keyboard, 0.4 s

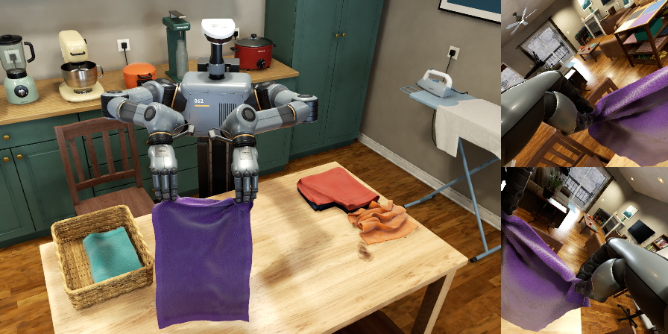R -194 665 920, 4 97 -24, 19 -24 -95, 0, tips 17 36 124, 24 53 125, 6 51 125, -13 48 121. L -3 668 920, 3 97 -25, -12 25 96, 0, tips 16 -36 124, 24 -52 125, 6 -53 125, -13 -48 121. Base. Camera 1915, 2 53 85, 100 -3 0

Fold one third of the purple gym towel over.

R> s4 x1 L> q1 x1
